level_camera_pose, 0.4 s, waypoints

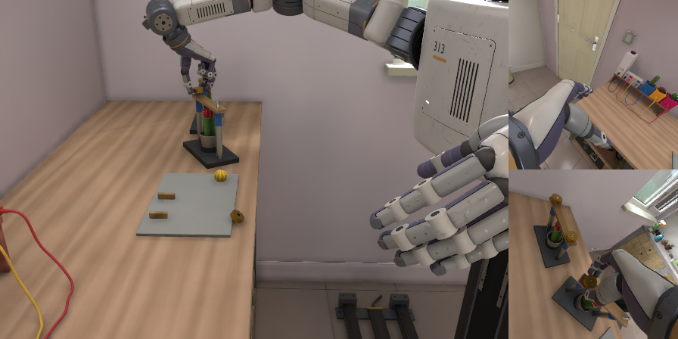R -153 340 1274, 0 100 0, 76 0 65, 30, tips 15 23 125, 24 69 125, 7 69 125, -10 43 56, -22 42 51. L 134 188 360, -66 62 43, 54 -1 84, 96, tips 15 12 123, 21 -106 124, 4 -106 125, -13 -107 122, -28 -104 102. Base. Camera 513, 0 42 91, 100 0 0
R462585569500600500576500565030t500500500i500500500m500500500r500500500l500500500 L533547340434562543554499584096t500500500i500500500m500500500r500500500l500500500 B500500500

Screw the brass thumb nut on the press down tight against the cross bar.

R462585568500600500493500600035t500497500i500502500m500503500r500497508l501497506 L534547340434562543554499584096
